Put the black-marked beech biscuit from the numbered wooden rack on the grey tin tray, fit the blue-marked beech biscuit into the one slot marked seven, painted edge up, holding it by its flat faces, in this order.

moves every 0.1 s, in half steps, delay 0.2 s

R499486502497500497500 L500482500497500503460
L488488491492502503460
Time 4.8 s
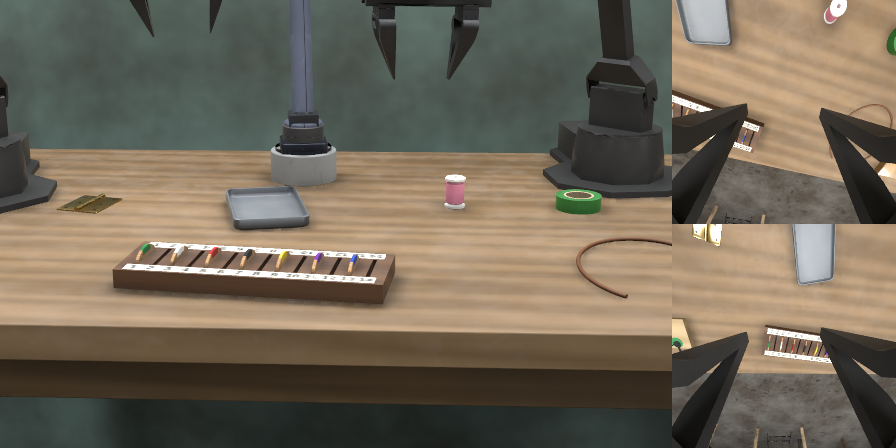C517 R451542586499600501600501508066 L525556587501600501600499508066

L472498479483504504460
L441512458471510504467
L410526438458514503500
L387536425449518504500
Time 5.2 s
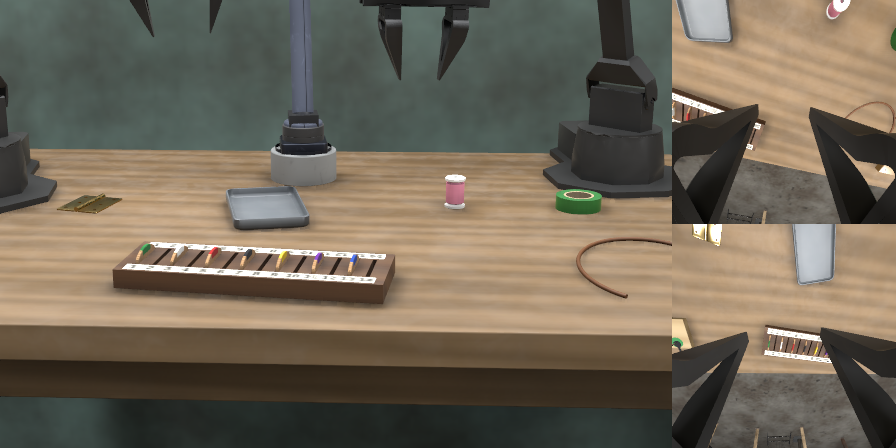C517 R451542586499600501600501508066 L521558583501600493600500506033

L375540417443520504500
L371542411439520503500
L370542408437520502500
L369542406437522504500
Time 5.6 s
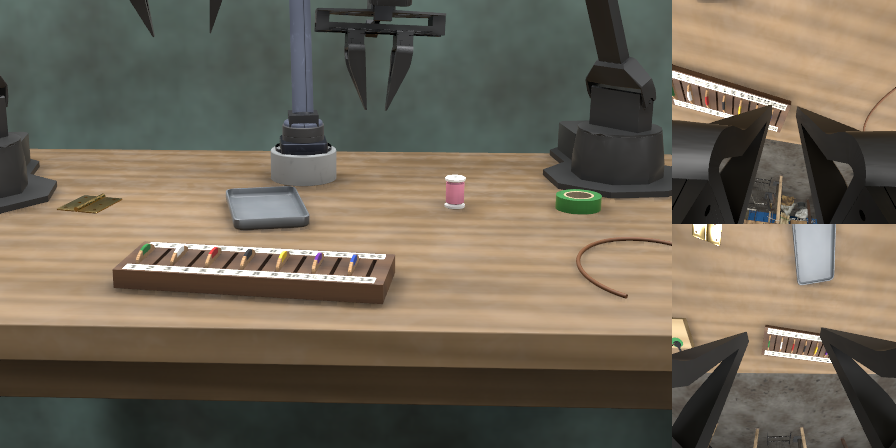C517 R451542586499600501600501508066 L506565572499595469600500497022

L369542406437522504500
L375538412438522504500
L388532423439522503500
L409528436450518502500
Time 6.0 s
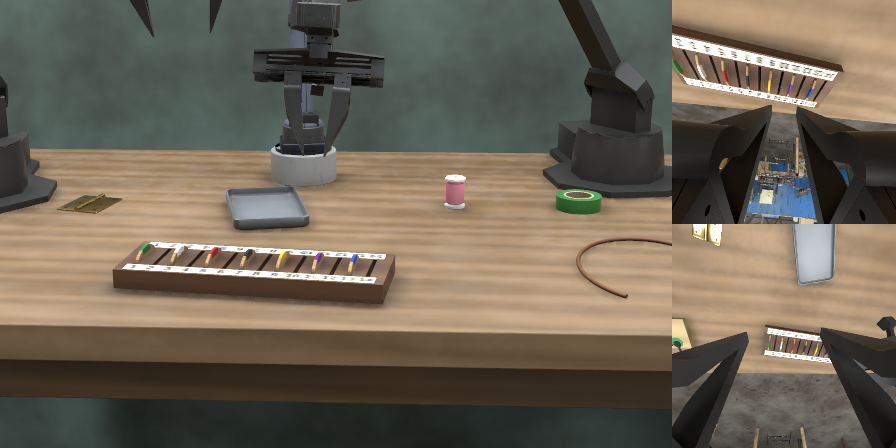C517 R451542586499600501600501508066 L487575558495581441599497487022

L434530447465512502500
L455528460480506503500
L473524470
L482510480
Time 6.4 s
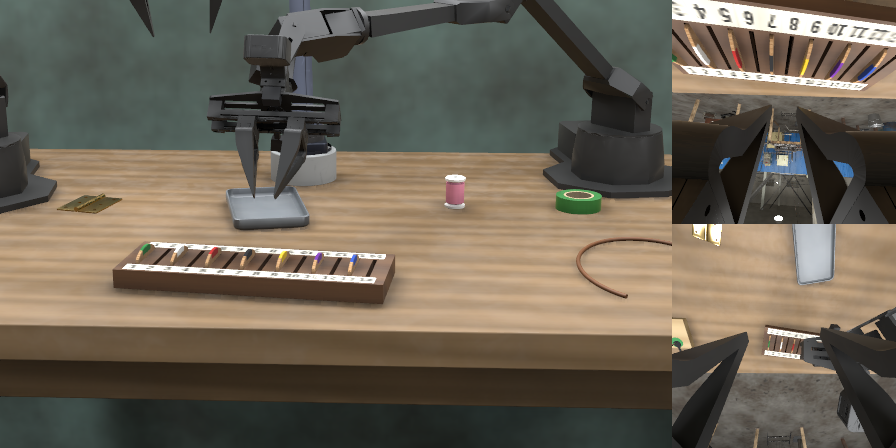C517 R451542586499600501600501508066 L476583550490568427598493480022

L490496486
hold
hold
hold
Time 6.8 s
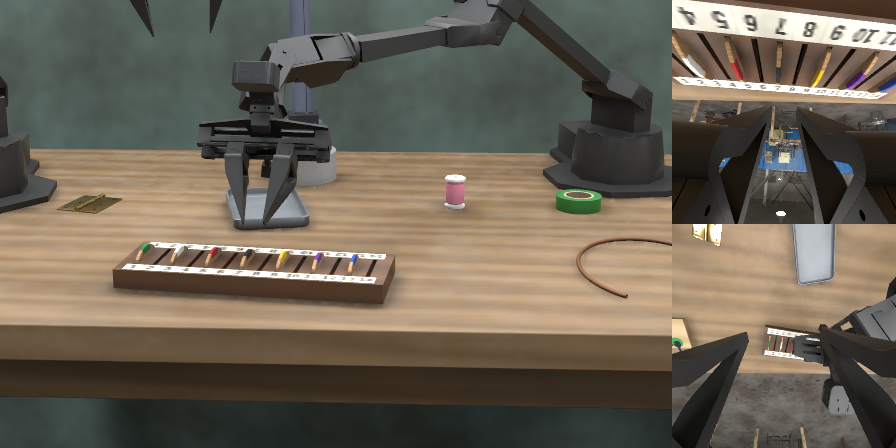C517 R451542586499600500600501508066 L474588548490567426598492480022

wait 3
L492494499497502503500
L486514503499506502500
L485526505
L485530507500506500500
L487526506
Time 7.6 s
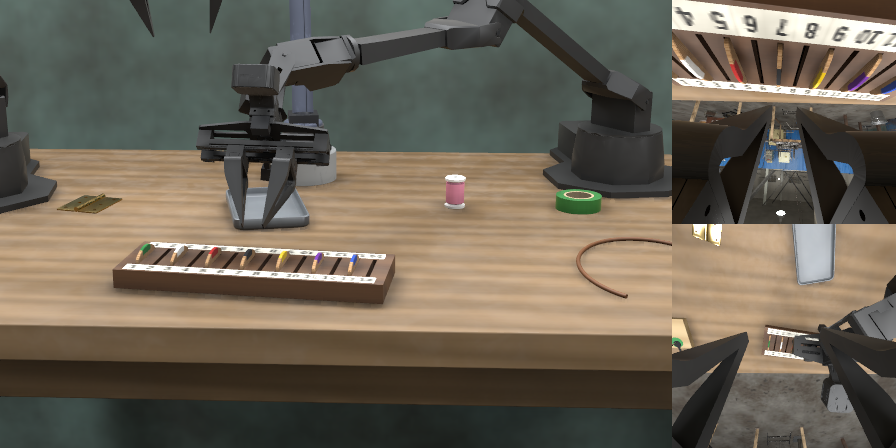C517 R451542586499600500600501508066 L474590548489567427597493479022

L490518503
L491506501
L494496500497502503500
hold
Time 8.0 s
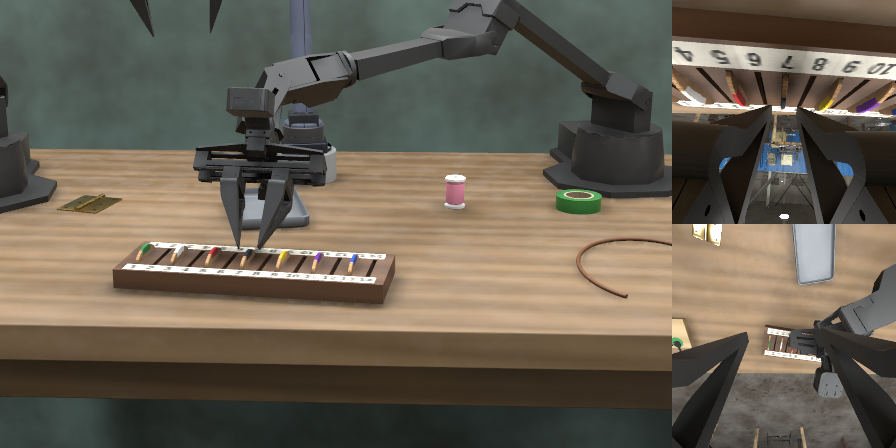C517 R451542586499600500600501508066 L472596549489568427597492477022

hold
L496482500497502503478
hold
hold
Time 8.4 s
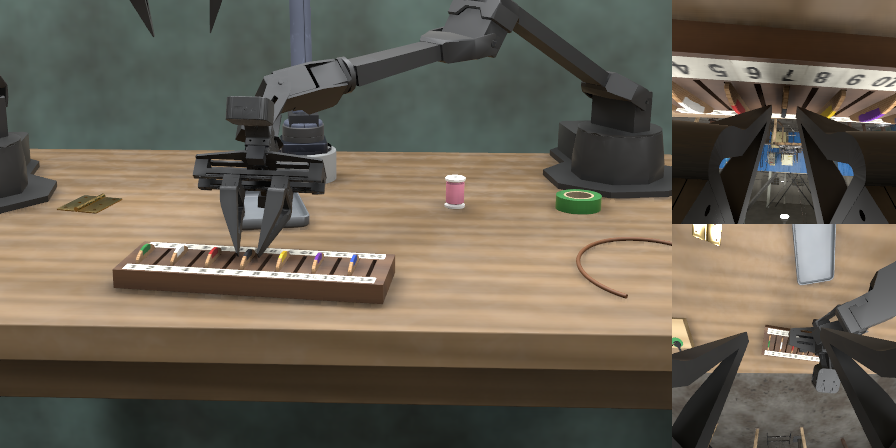C517 R451542586499600500600501508066 L472598549489568427597492477021

hold
hold
hold
hold
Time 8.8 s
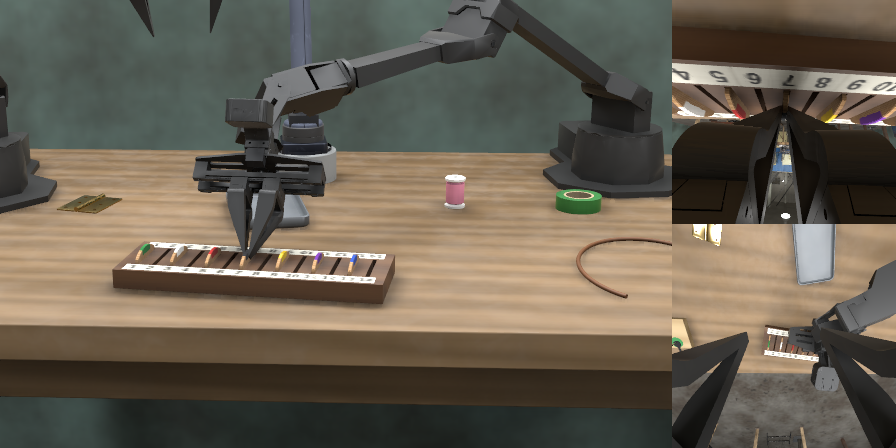C517 R451542586499600500600501508066 L472598549488568427597492477003

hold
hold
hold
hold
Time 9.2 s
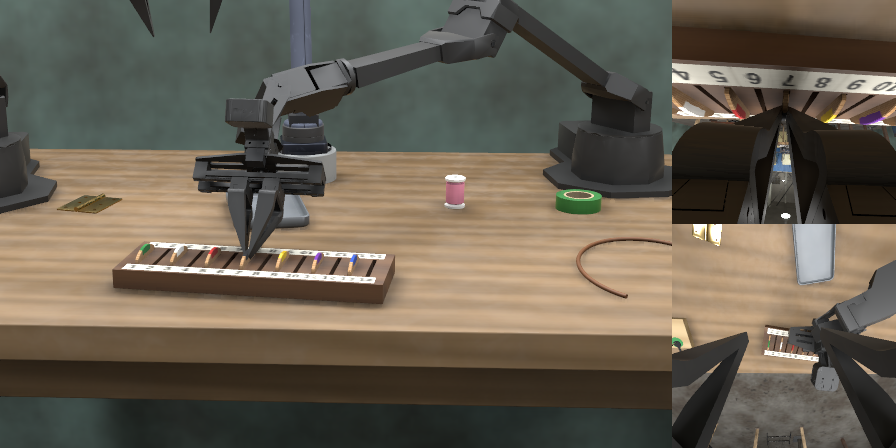C517 R451542586499600500600501508066 L472598549488568427597492477003

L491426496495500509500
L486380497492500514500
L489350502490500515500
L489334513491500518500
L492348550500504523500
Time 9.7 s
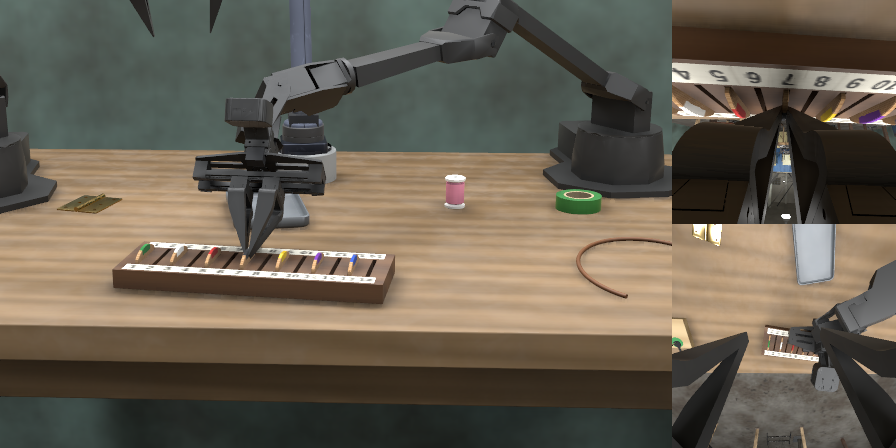C517 R451542586499600500600501508066 L472597549489568428597491476003

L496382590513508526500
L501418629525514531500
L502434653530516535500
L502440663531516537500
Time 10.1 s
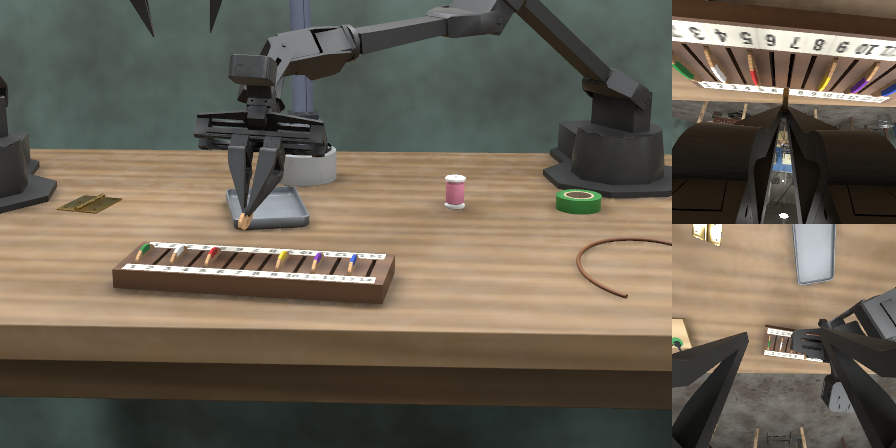C517 R451542586499600500600501508066 L472586560482572433597500474003

L502440670533516538500
L501444673533516538500
L499446673533516538500
L498448668531514537500
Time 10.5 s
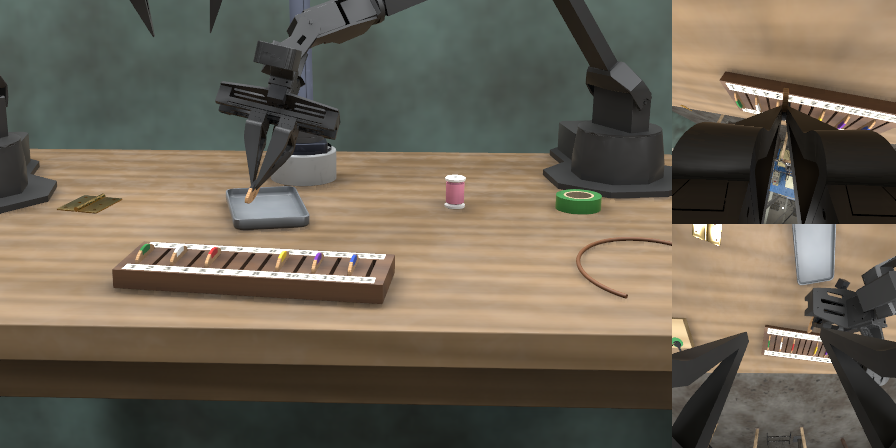C517 R451542586499600500600501508066 L473585581468579447594517469003

L497450642527512531500
L498450596516508525500
hold
L497452520501502513500
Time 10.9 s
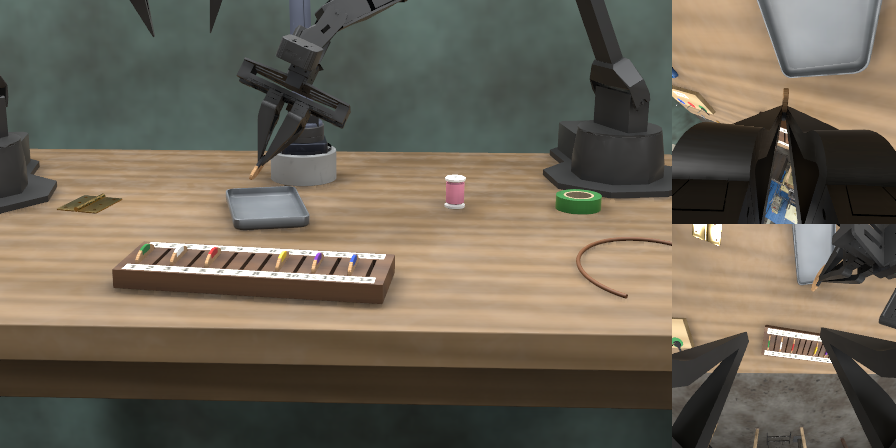C517 R451542586499600500600501508066 L474585606455582464588535468003

hold
hold
L499490502503502510500
L504524501507504509500
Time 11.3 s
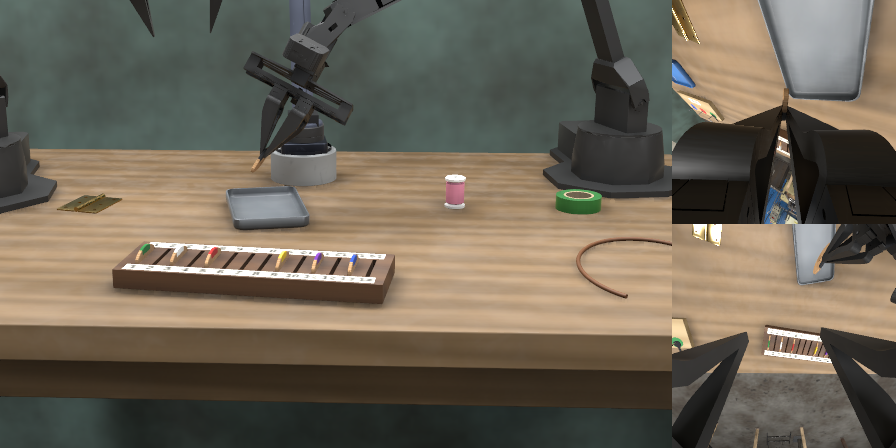C517 R451542586499600500600501508066 L474585609453582467587538469003

L506546502511504511500
L506556500511504511500
L504554501509504510500
L502544501
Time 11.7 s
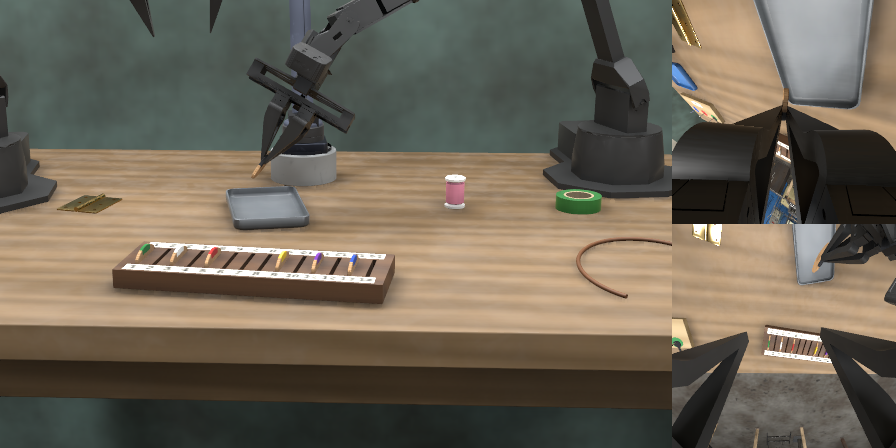C517 R451542586499600500600501508066 L475591610449581472585543469003

L501534498502500505500
L499526497
L499516497
hold
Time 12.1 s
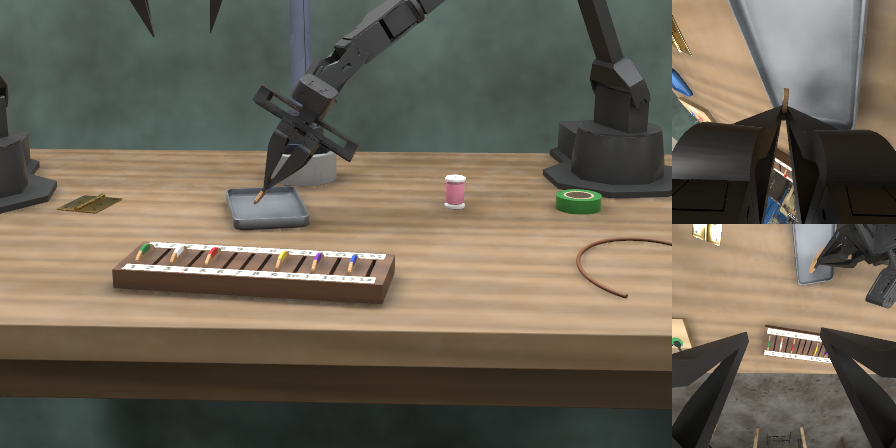C517 R451542586499600500600501508066 L475597611447581475583545469003

hold
hold
L499494497499500502519
hold
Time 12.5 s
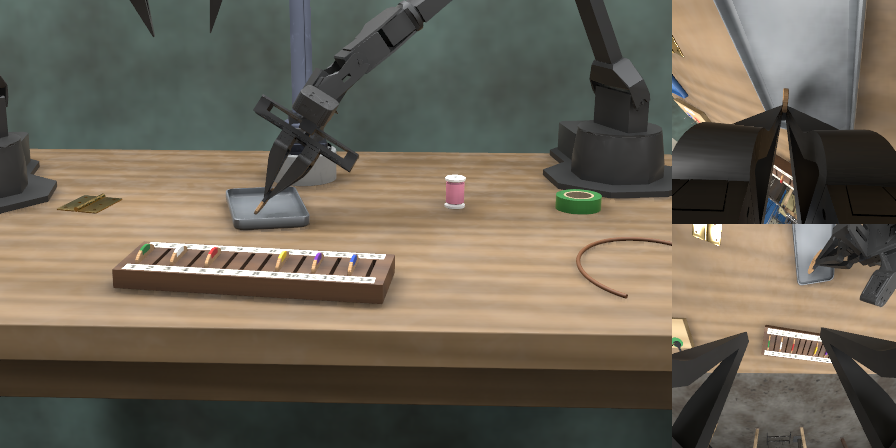C517 R451542586499600500600501508066 L475600611447581475584545469003

hold
hold
hold
hold
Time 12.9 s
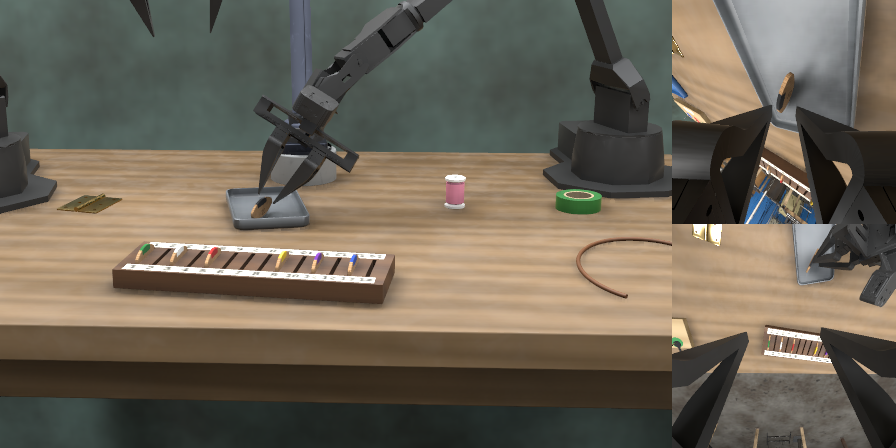C517 R451542586499600500600501508066 L475600611447581475584545469022

hold
L499486497
L503454499498500506500
L509416504497500507500
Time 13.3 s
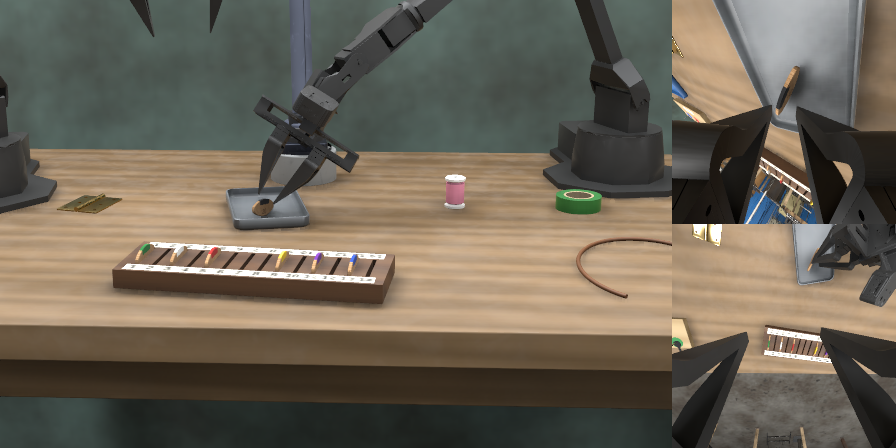C517 R451542586499600500600501508066 L475600611447581475584545469022

L517382500496500509500
L522352493
L528352472491498507500
L534370444486494503500
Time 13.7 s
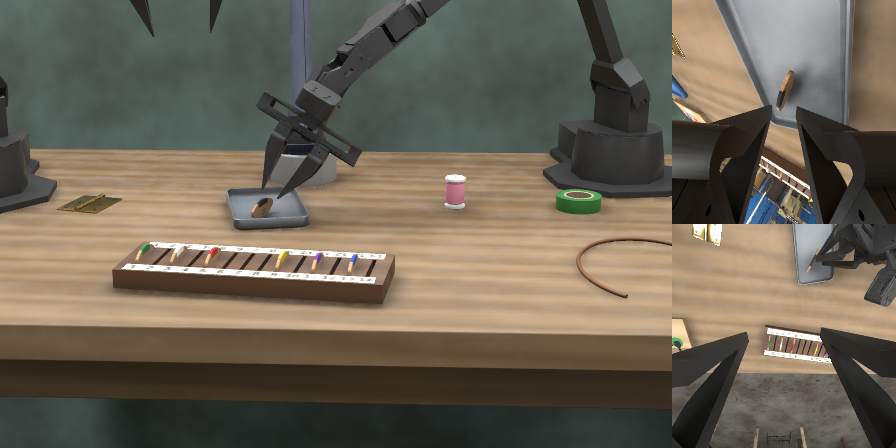C517 R451542586499600500600501508066 L477592611447581475583545469022

L537410409478492492500
L540446378470488482500
L544468356465488478500
L544484344466486476500
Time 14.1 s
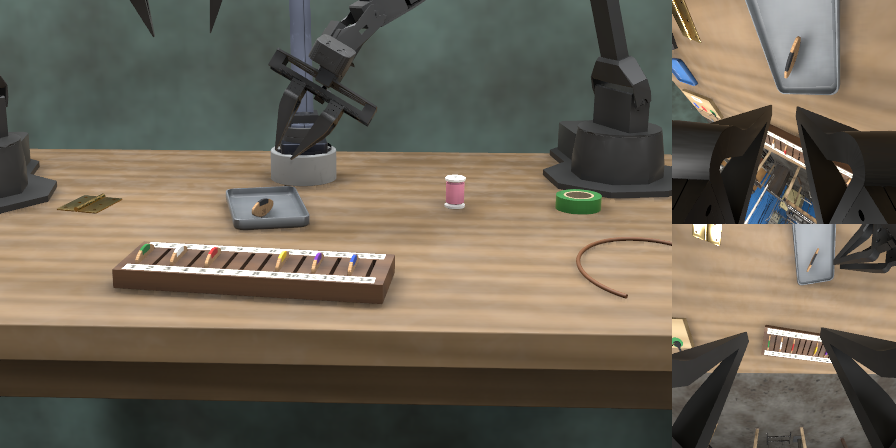C517 R451542586499600500600501508066 L484582601453582467587537468022

L546494338467486475500
L547492336467486475500
L548490334467486475500
L550490335467488475500
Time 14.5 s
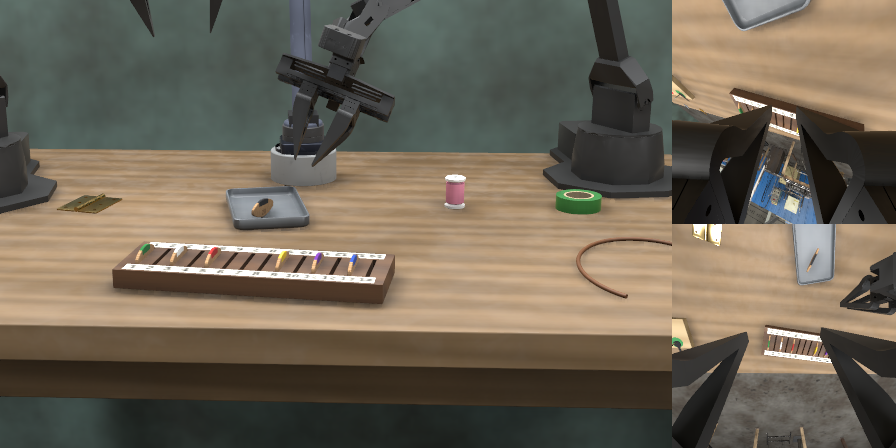C517 R451542586499600500600501508066 L490582581465581452593521469022

L546490344467488475500
L543492358466488476500
L531502384472490483500
L521512410480494490500
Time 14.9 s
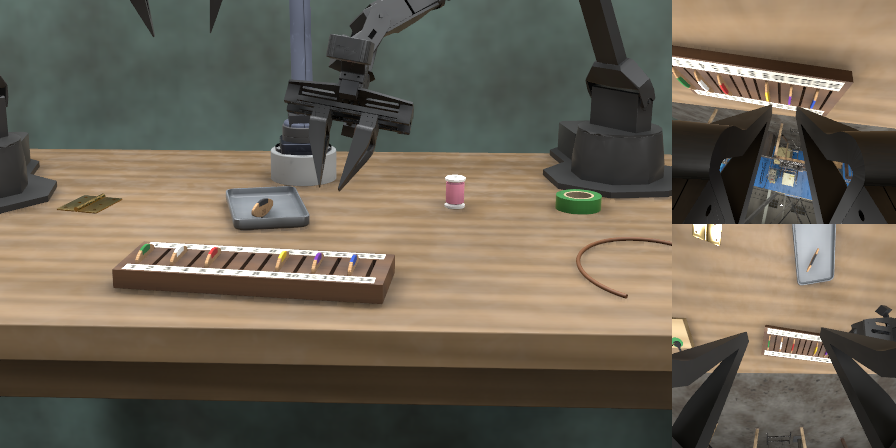C517 R451542586499600500600501508066 L497583558480576438596502473022

L514524439489498496500
L510530463494500498500
L503518480
L501504487497500501500
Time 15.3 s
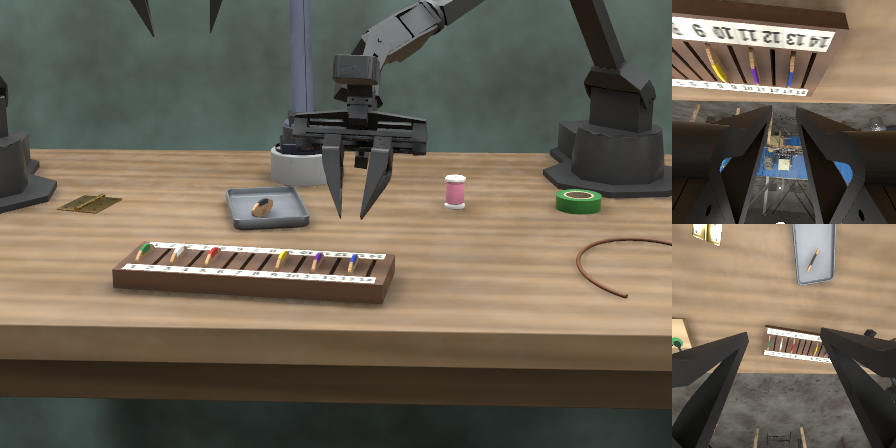C517 R451542586499600500600501508066 L502588545488571431597493476022

hold
hold
hold
L496484494
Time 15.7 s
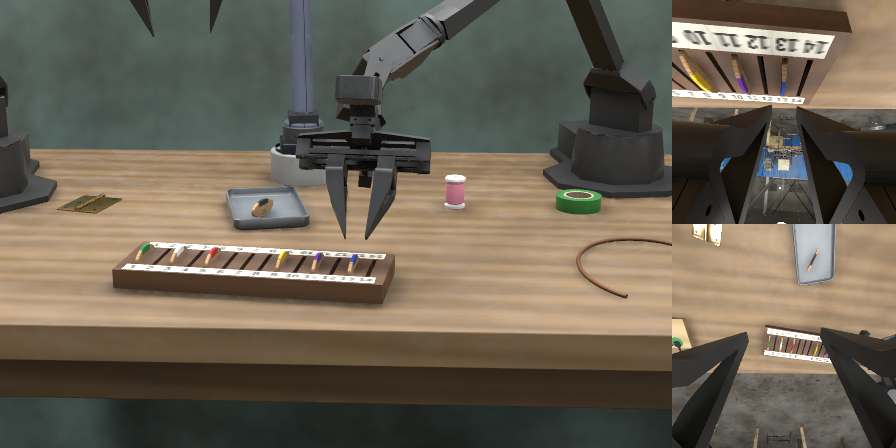C517 R451542586499600500600501508066 L502591544489572431597492476022

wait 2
L493500495492502503500
L493514497490504503500
L492526499490504503500
L493528502
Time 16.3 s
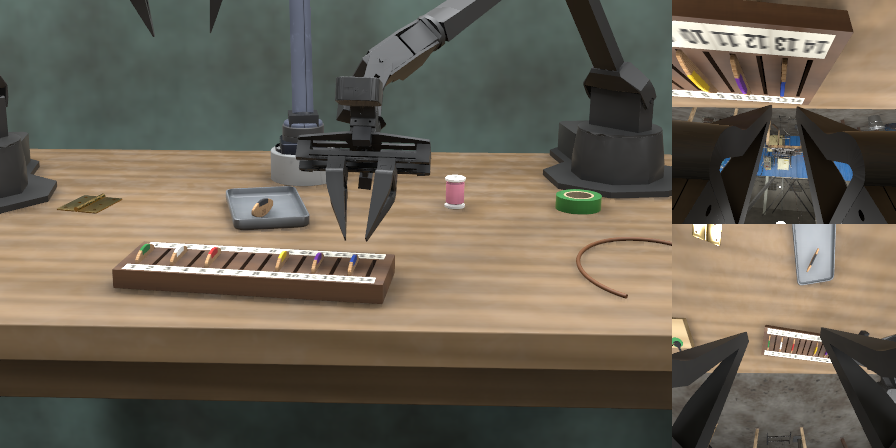C517 R451542586499600500600501508066 L502593543488570429597492476022

L495516502
hold
hold
hold
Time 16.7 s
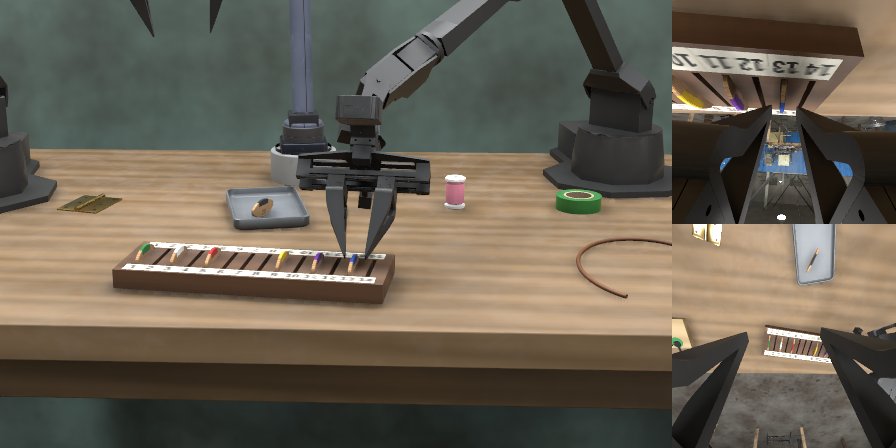C517 R451542586499600500600501508066 L502597543488569429597492476022

L496492500497502501478
hold
hold
L493492502499502502500
hold
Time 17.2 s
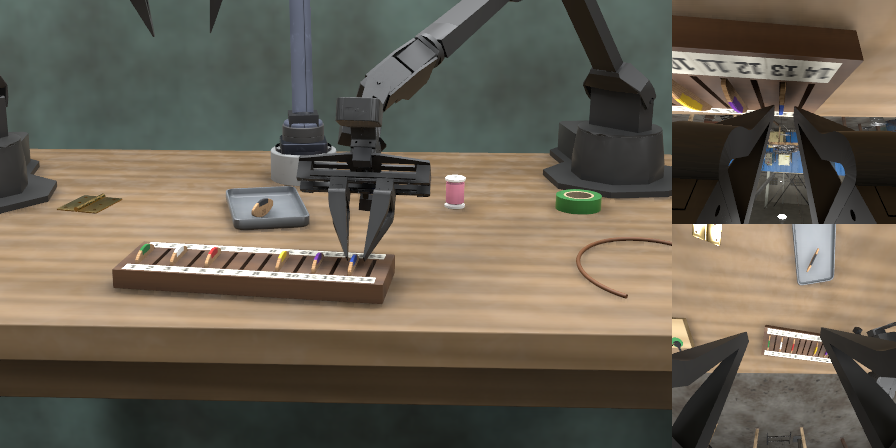C517 R451542586499600500600501508066 L501597543487568428597492475004

L498492499
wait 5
L496446494495500507500
L493404491492500510500
L493376491491500512500
L486358492
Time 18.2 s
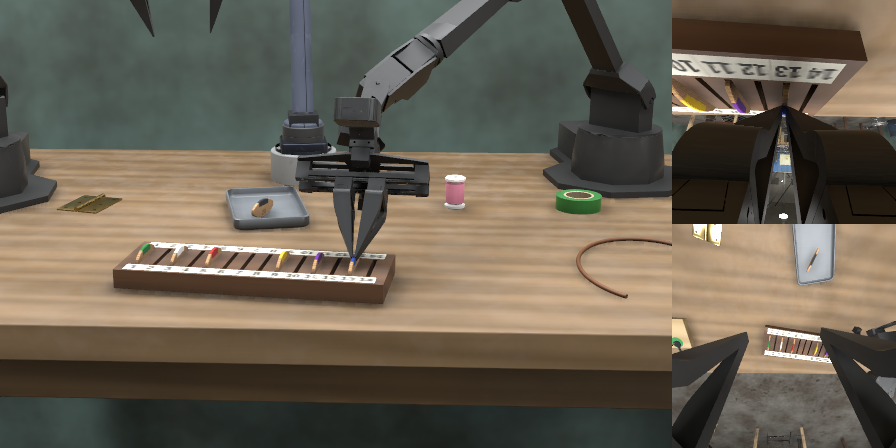C517 R451542586499600500600501508066 L501597544487569429596491474003

L454382498492498510500
L418426507496498505500
L382456517
L365488524
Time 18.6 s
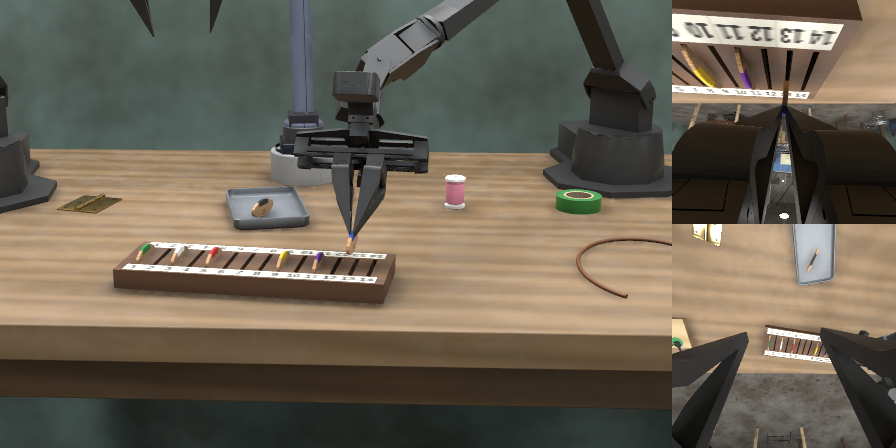C517 R451542586499600500600501508066 L497585543487568427597493475003

L371490524499502502500
L387488521
L415494517
L439508513
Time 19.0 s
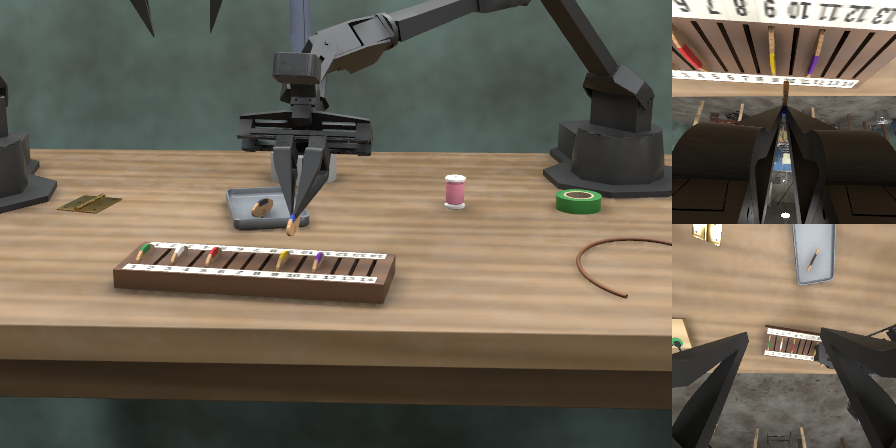C517 R451542586499600500600501508066 L480585546487568428596492475003

L464518510499500502500
L481522506
L490510503
L494496500
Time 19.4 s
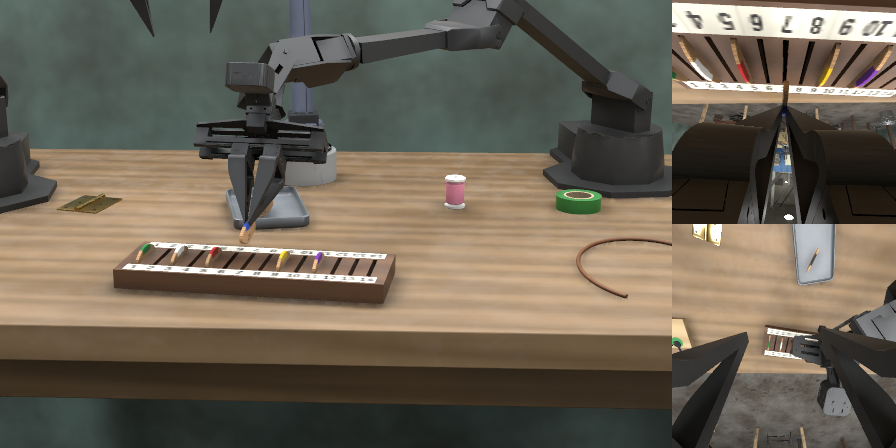C517 R451542586499600500600501508066 L472590548487569429596491475003

hold
hold
hold
hold
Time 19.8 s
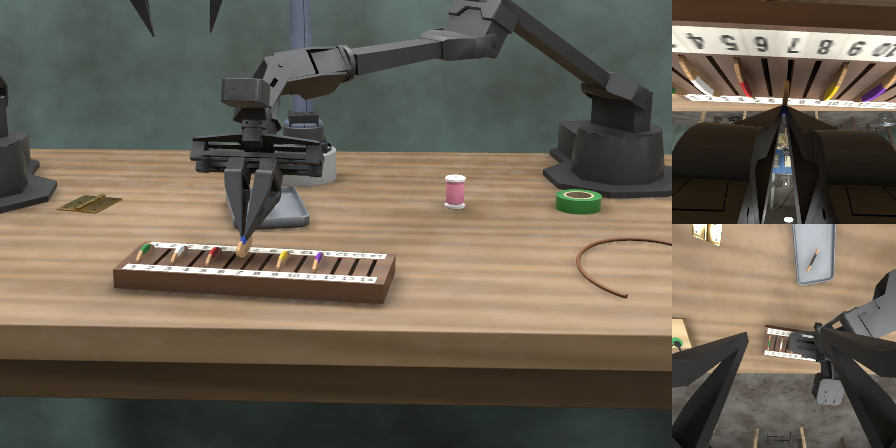C517 R451542586499600500600501508066 L471592549488569429596491475003

hold
L499486502499498502500
L506488502499496502500
hold
L504488501
L500480500
L496478500
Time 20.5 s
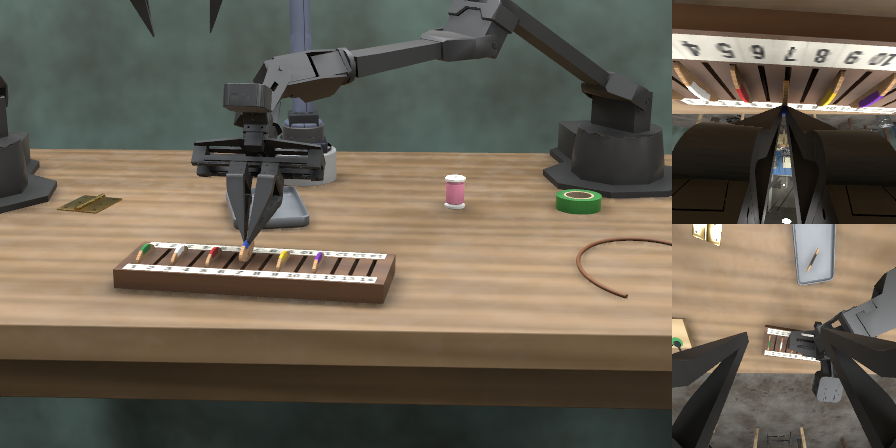C517 R451542586499600500600501508066 L473594549489570429597491477003

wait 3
L496476499
hold
hold
L496480499
L498484499
L497488501
L496490500
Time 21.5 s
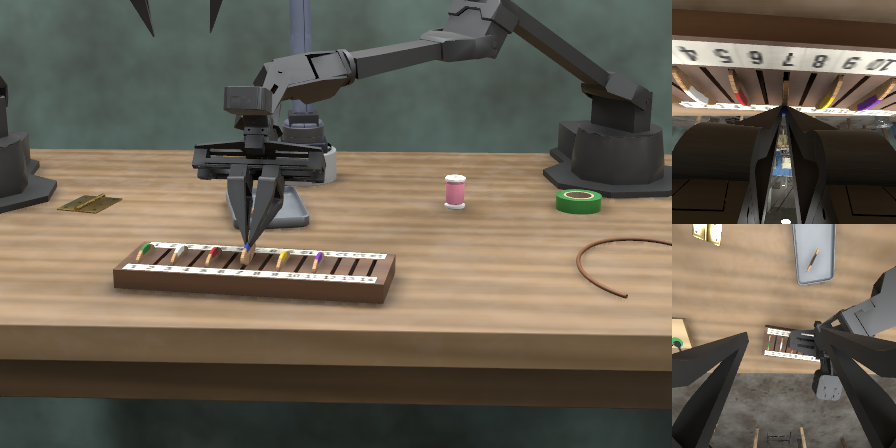C517 R451542586499600500600501508066 L473595549489570429597491477003

L494488498
L494488498
hold
hold
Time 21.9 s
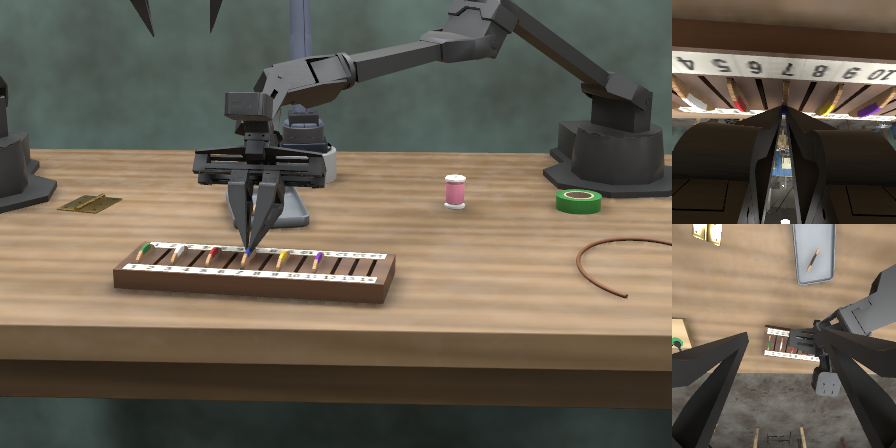C517 R451542586499600500600501508066 L472596549489570429597491477003

L496488499
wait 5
L496490499
L496492499
hold
hold
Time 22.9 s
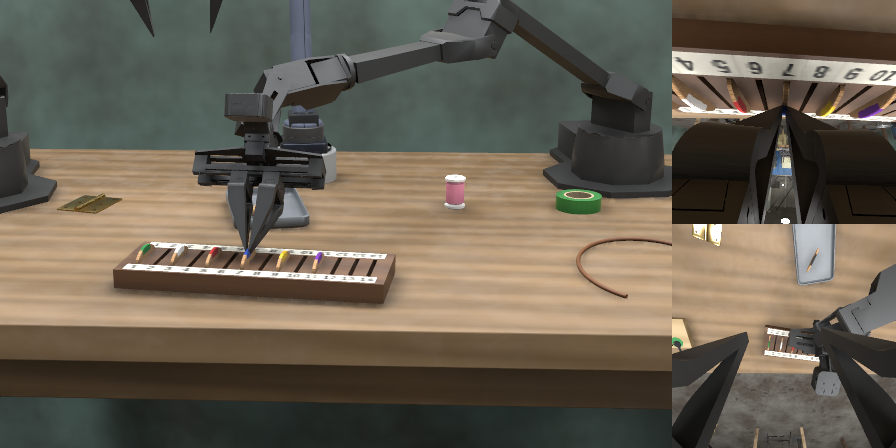C517 R451542586499600500600501508066 L472597549489569429597491477003

hold
L498490499
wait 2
R483484500
R467480498 L498490499
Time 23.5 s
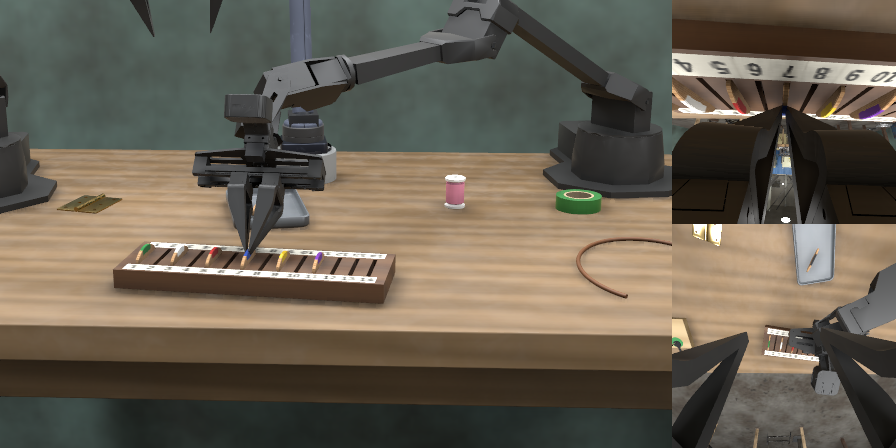C517 R451542586499600500600501508066 L472597549489569428597491477003

R441472497
R420458496
R413450497
R415452498
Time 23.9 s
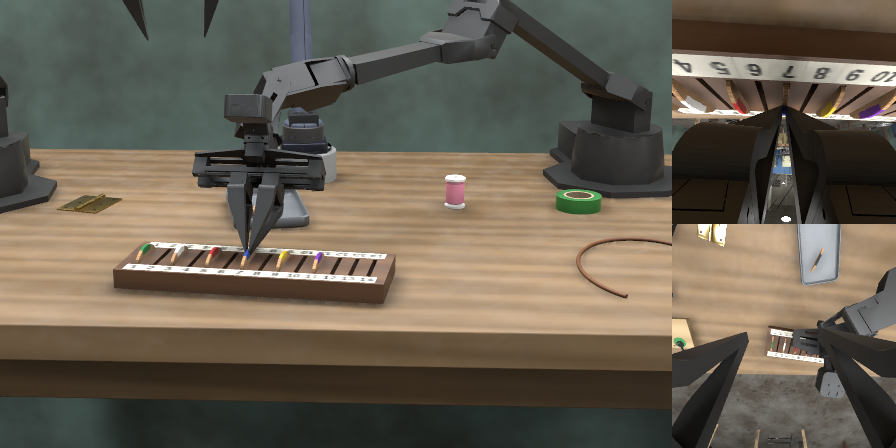C517 R446543585498600501600502509066 L472597549489569428597491477003

R430458499
R446466501
R464472504
hold
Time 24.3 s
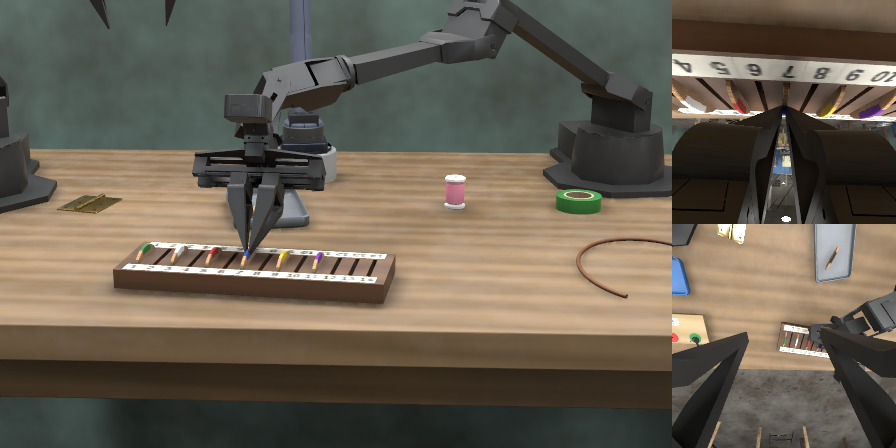C517 R436539584499600501600501508066 L472597549489569428597491477003

hold
hold
L498490499501500503517
hold
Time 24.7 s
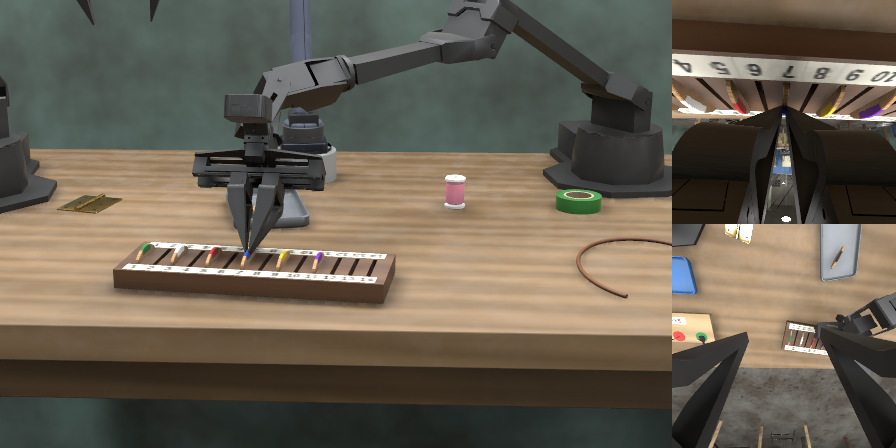C517 R434539584499600501600501508066 L472597549489569428597491477003

hold
hold
L500474496497500503500
L499430502493500508500
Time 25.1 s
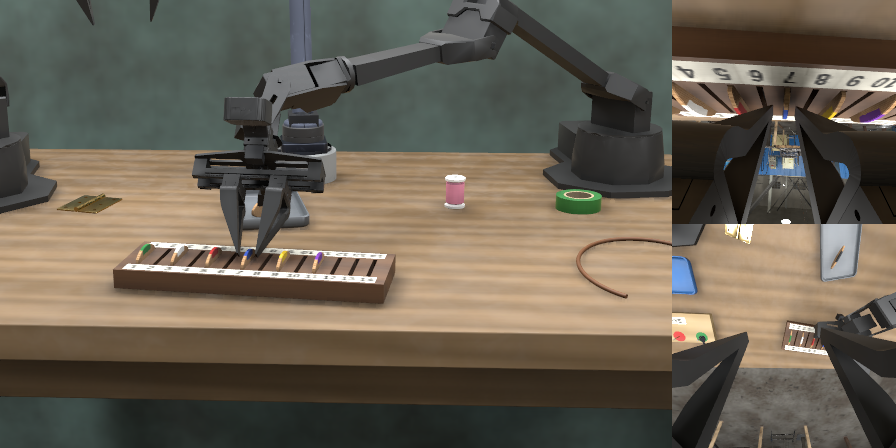C517 R434539584499600501600501508066 L472598550489570429597491476020

L500380511489500513500
L502340524
L501310537488502515520
L503308544
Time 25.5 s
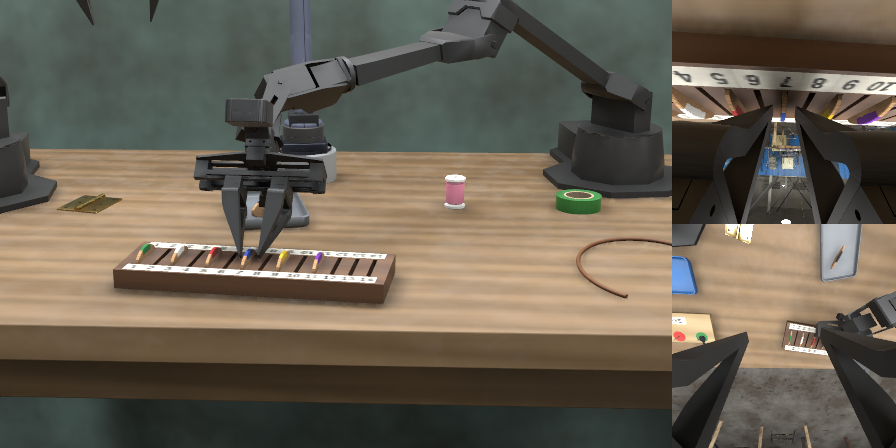C517 R434539584499600501600501508066 L473597551490570429597491477020

L505324544491502512540
L506350536492500510535
L505374527
L504400519495500509500
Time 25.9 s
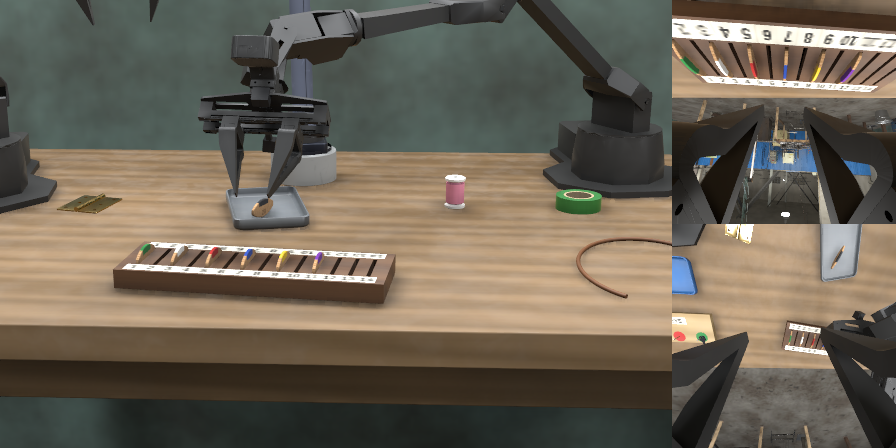C517 R434539584499600501600501508066 L474578556487567427597492476045

hold
hold
hold
hold
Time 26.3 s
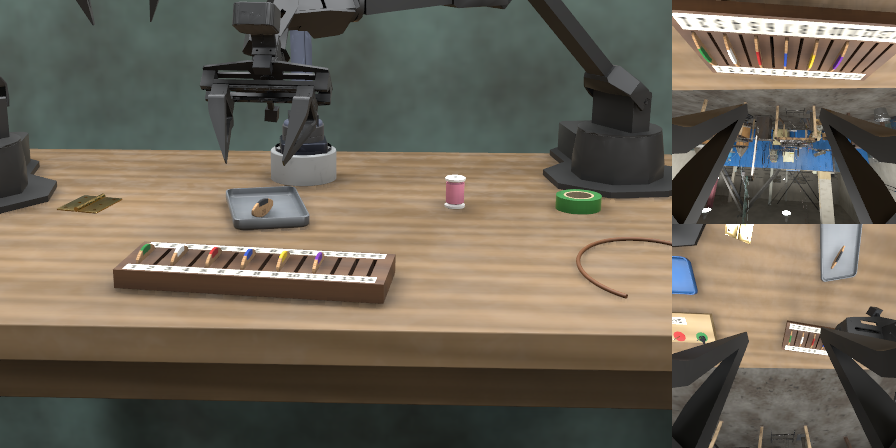C517 R434539584498600501600501508066 L474573559488568427597492477066

hold
hold
hold
hold
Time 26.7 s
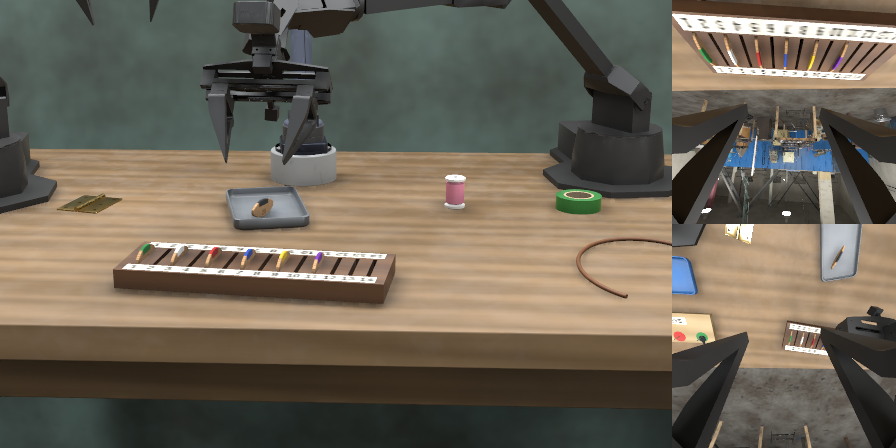C517 R434539584498600501600501508066 L474573559488568427597492477066

hold
hold
hold
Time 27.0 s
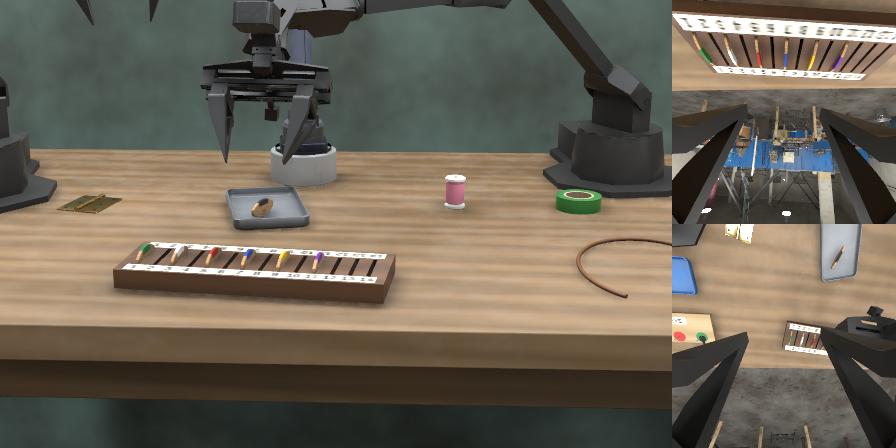C517 R434539584498600501600501508066 L474573559488568427597492477066

hold
hold
hold
hold
hold
hold
hold
hold
R492480505
done
